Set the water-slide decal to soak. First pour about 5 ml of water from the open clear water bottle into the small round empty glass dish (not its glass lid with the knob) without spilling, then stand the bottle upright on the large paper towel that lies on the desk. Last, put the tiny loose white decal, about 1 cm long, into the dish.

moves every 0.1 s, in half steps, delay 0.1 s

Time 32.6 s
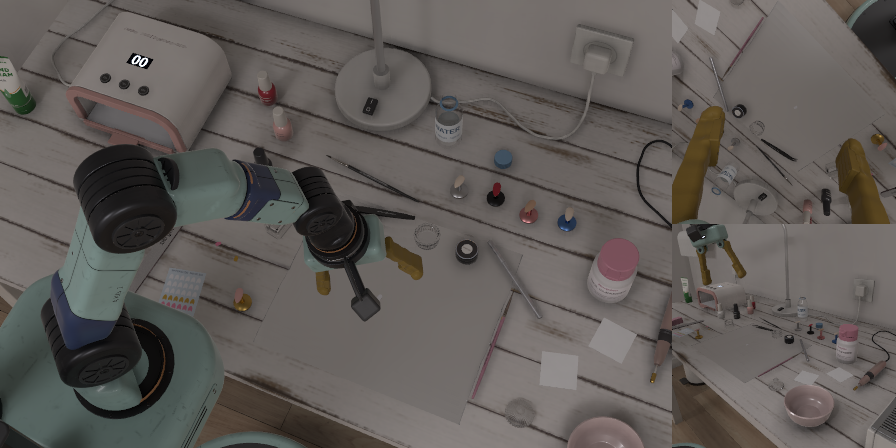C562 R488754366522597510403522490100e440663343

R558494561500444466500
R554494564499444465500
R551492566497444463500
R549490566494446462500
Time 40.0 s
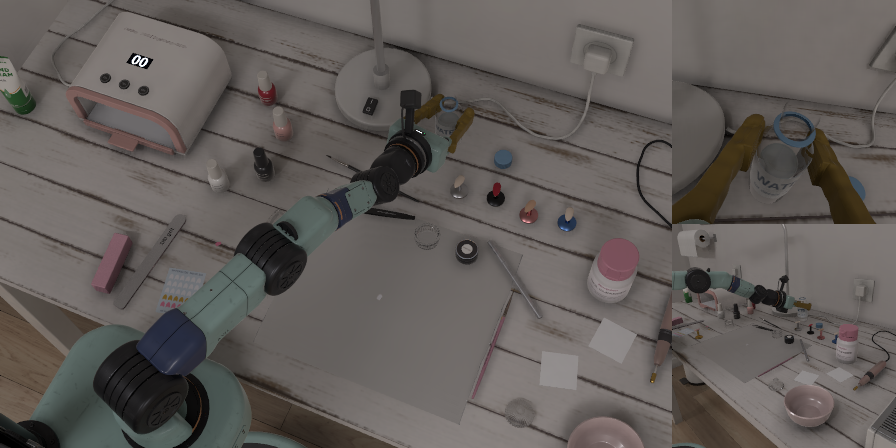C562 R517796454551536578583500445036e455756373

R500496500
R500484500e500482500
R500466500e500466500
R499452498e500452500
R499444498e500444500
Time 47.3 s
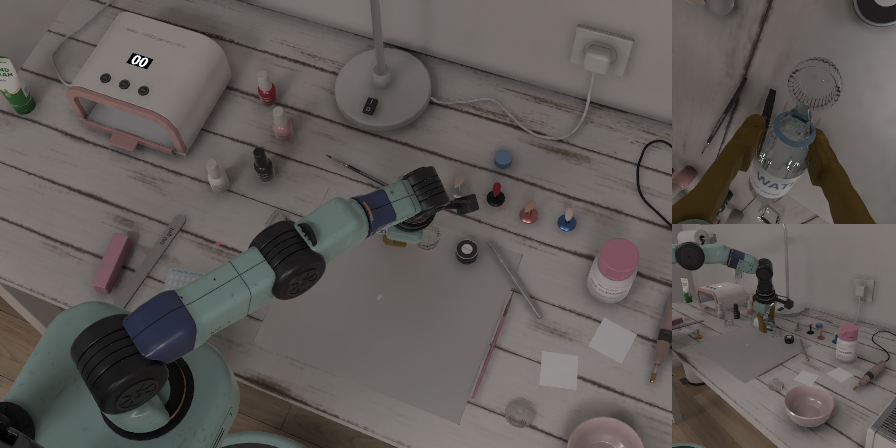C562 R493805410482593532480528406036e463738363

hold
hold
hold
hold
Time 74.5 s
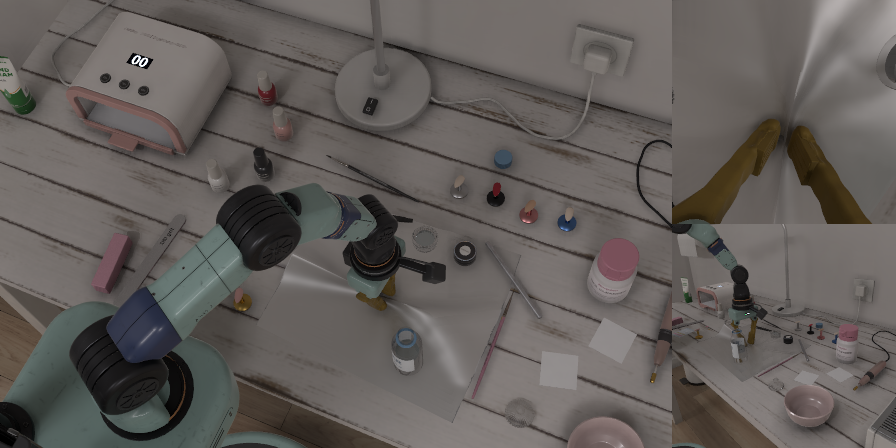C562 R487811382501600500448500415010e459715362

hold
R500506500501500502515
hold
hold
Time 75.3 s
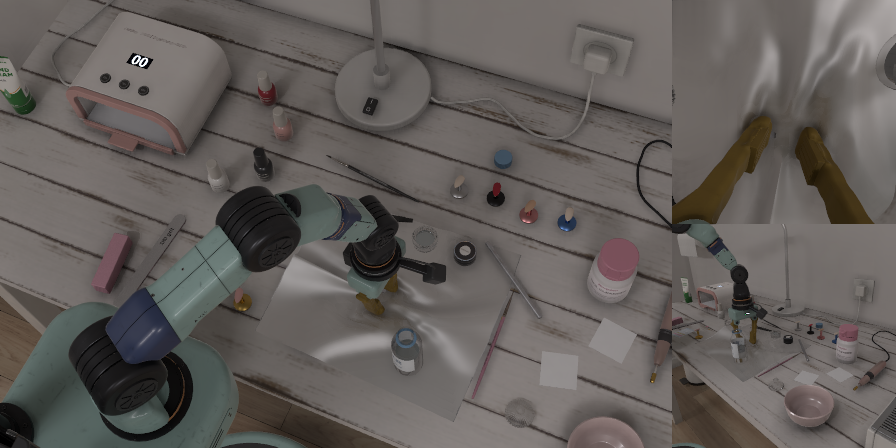C562 R487811382500600500448500415024e459715362

hold
hold
hold
hold
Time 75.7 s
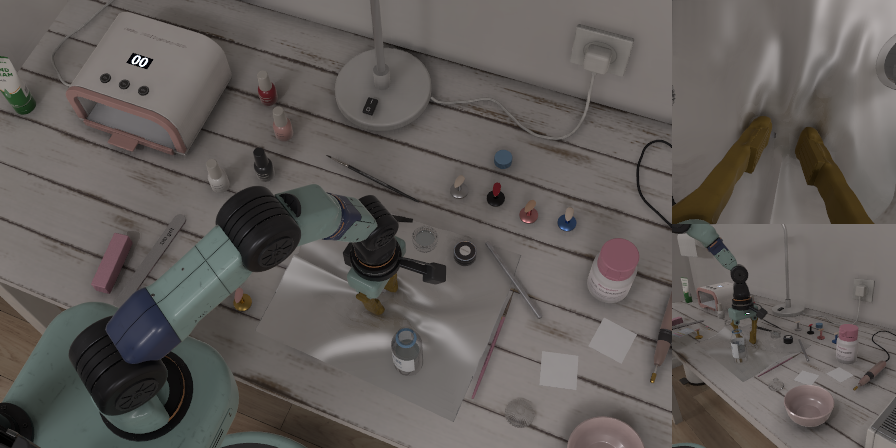C562 R487811382500600500448500415024e459715362

hold
hold
hold
hold
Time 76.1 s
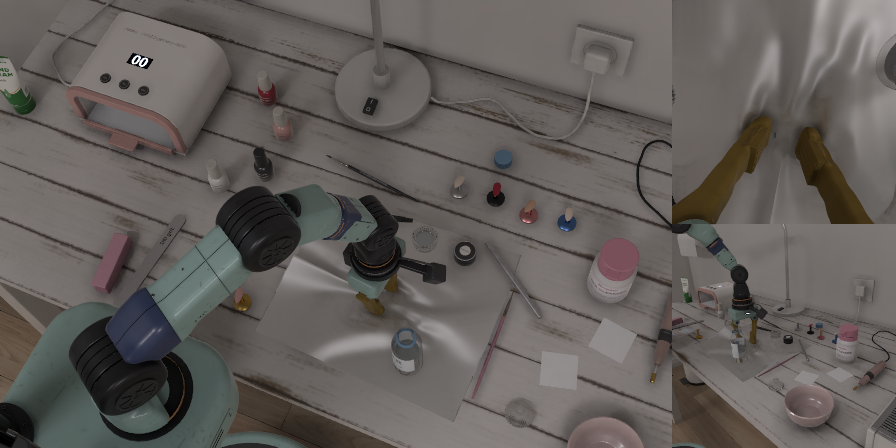C562 R487811382500600500448500415024e459715362

hold
R500504500
R500500500
R500494500
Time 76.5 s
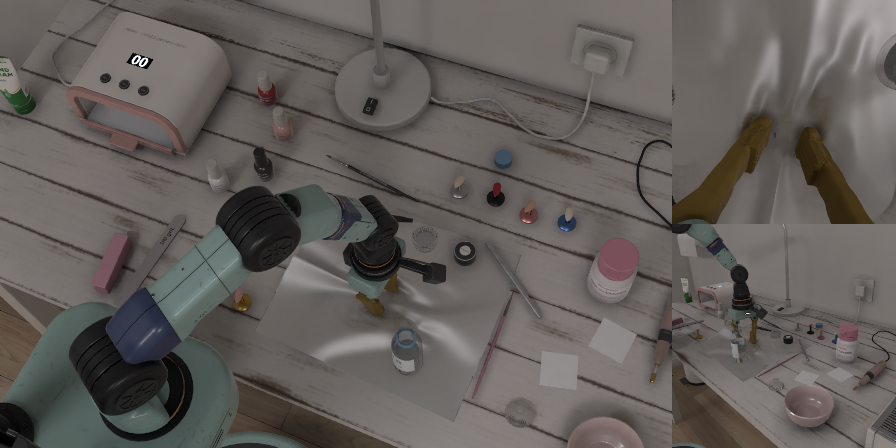C562 R487811382500600500448500415025e459715362

R500490500
R501490504
R502492508
R504494511
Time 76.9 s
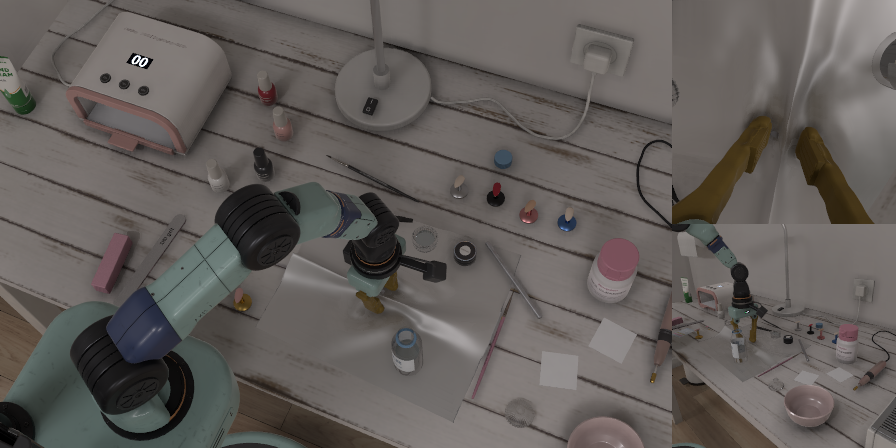C562 R487809383500600500448500415025e458714362

R505498509
R504498505
R501500502
hold
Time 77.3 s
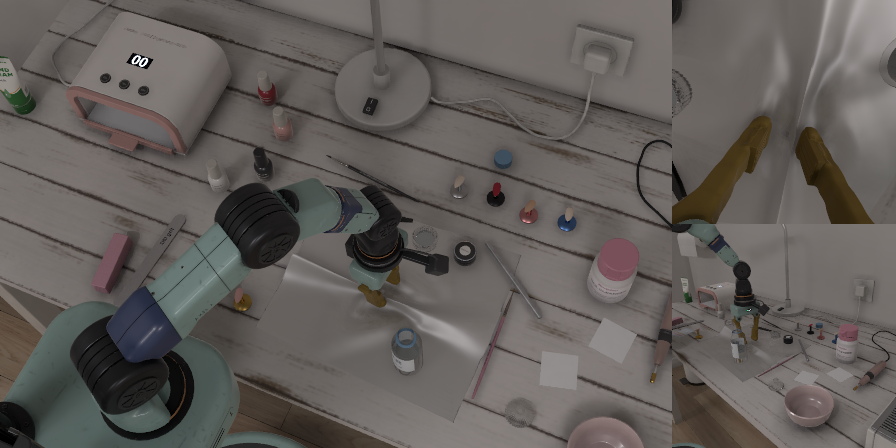C562 R488808384500600500448500415025e458714363

hold
hold
R500500500500500500486
hold
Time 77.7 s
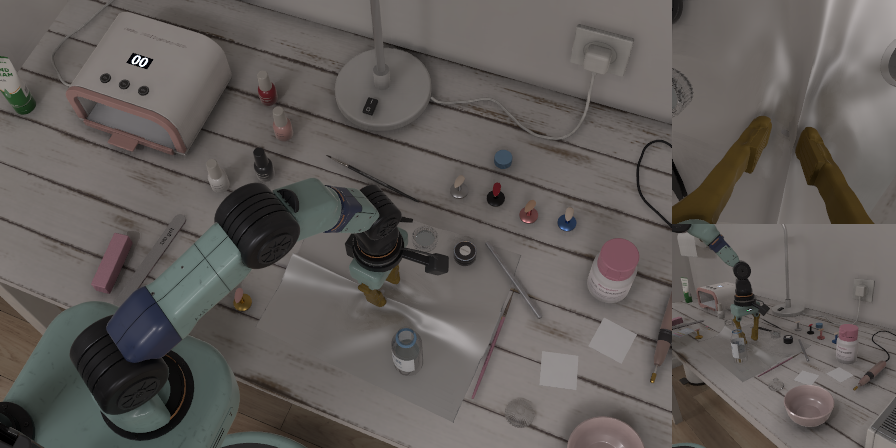C562 R488809384500600500448500415025e458714363

hold
hold
hold
hold
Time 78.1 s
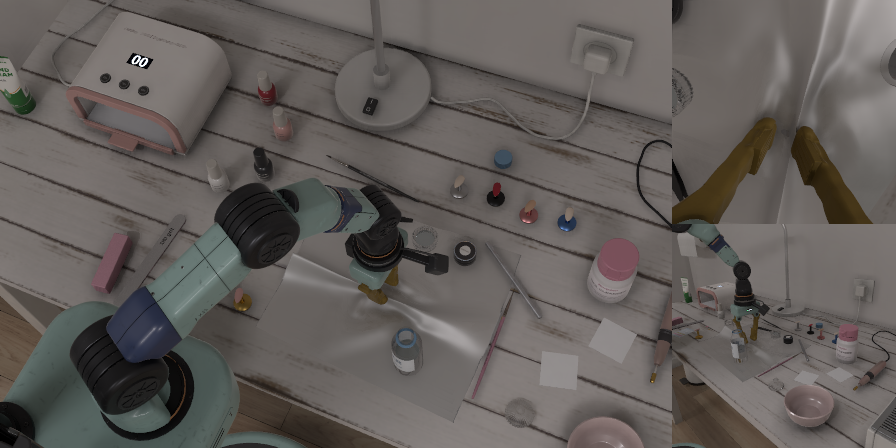C562 R488808385500600500448500415011e458714363

hold
hold
R498502501
hold
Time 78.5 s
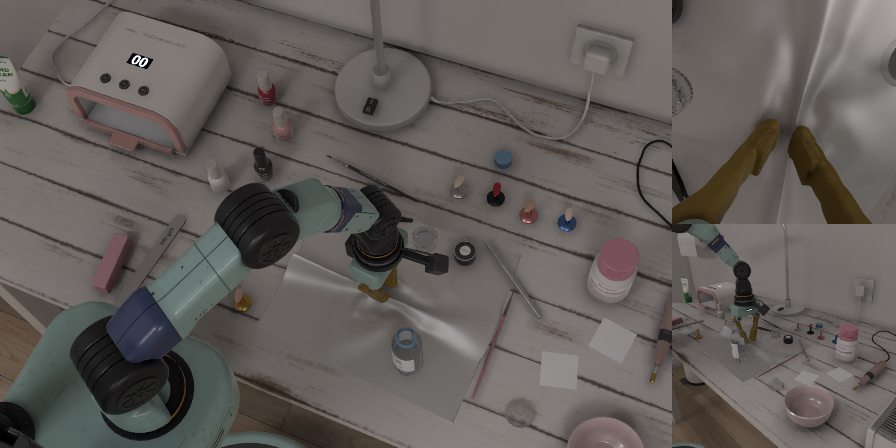C562 R488808384500600500448500415011e458714363

hold
R499504498
R499506498
R500506500
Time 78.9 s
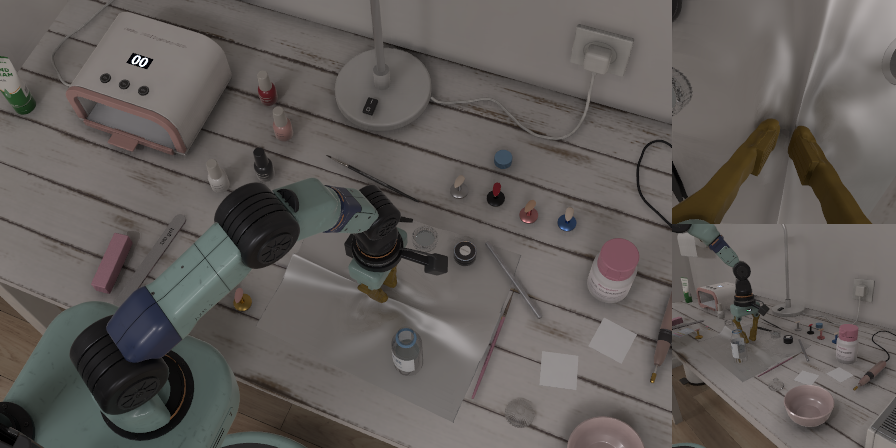C562 R487809385500600500448500415011e458714363

R500506500
R500508500
R500508500
R501506502
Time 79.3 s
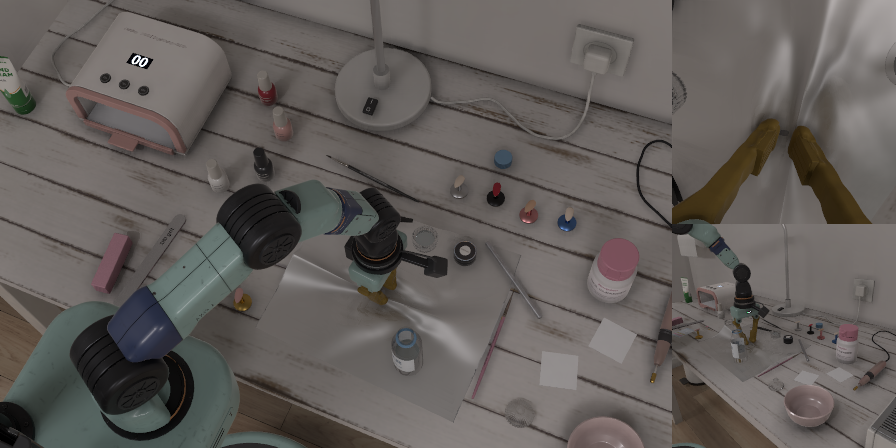C562 R487811384500600500448500415011e459715363

R500506500
R500506500
hold
hold
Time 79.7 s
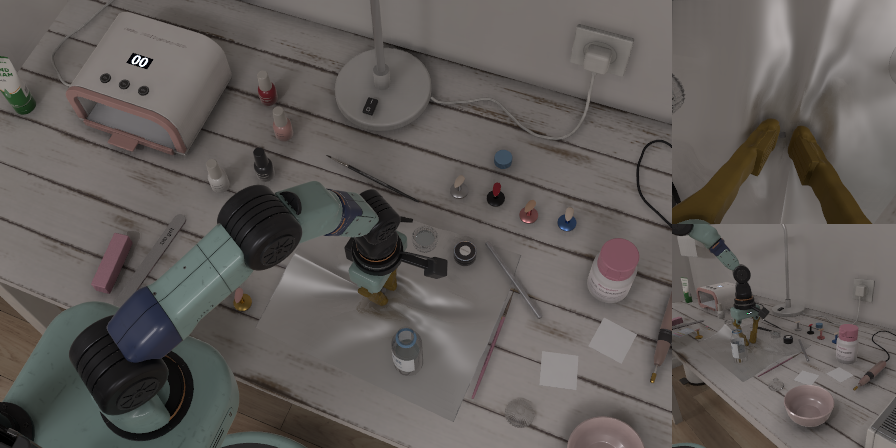C562 R487811384500600500448500415011e459716363

R500506500500500500497
hold
hold
hold
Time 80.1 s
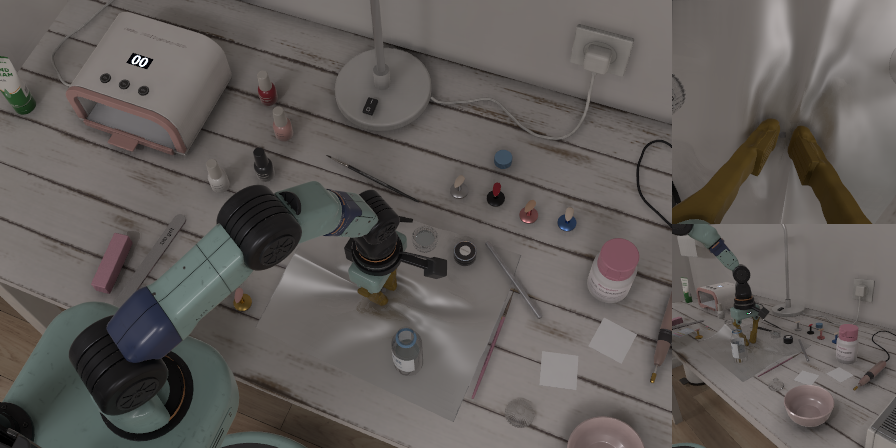C562 R487811384500600501448501415009e459716363

R500504500
hold
hold
hold
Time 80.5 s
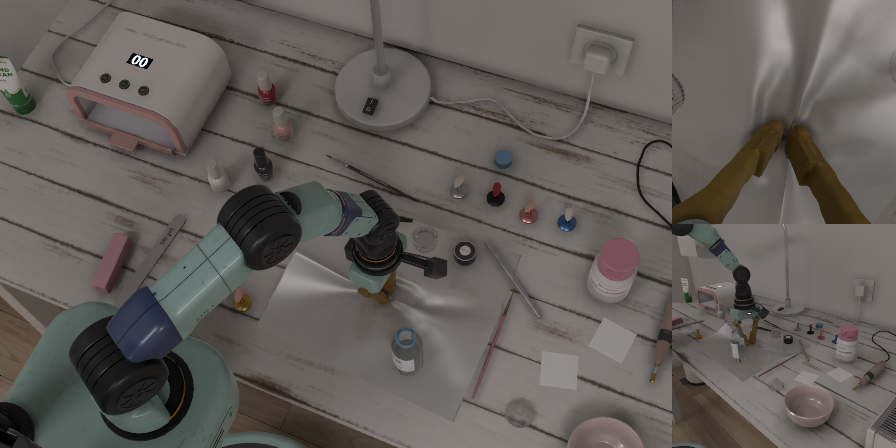C562 R487811385500600500448501415005e459716363

hold
hold
hold
hold
